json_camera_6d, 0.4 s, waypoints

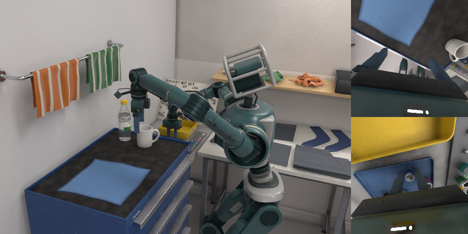R -22 130 2207, -2 93 37, 93 16 -33, 31. L -152 31 1490, -2 93 37, 7 -37 93, 110. Base. Camera 973, 2 -93 -37
{"right": {"position": [-0.022, 0.130, 2.207], "rotation": [0.368, -0.337, 0.867, 0.930, 0.156, -0.334], "gripper": 0.031}, "left": {"position": [-0.152, 0.031, 1.490], "rotation": [-0.997, -0.048, 0.059, 0.073, -0.371, 0.926], "gripper": 0.110}, "base": [0.000, 0.000, 0.000]}

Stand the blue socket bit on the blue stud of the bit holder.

{"right": {"position": [-0.022, 0.130, 2.207], "rotation": [0.368, -0.337, 0.867, 0.930, 0.156, -0.334], "gripper": 0.000}, "left": {"position": [-0.152, 0.031, 1.490], "rotation": [-0.997, -0.048, 0.059, 0.073, -0.371, 0.926], "gripper": 0.110}, "base": [0.000, 0.000, 0.000]}
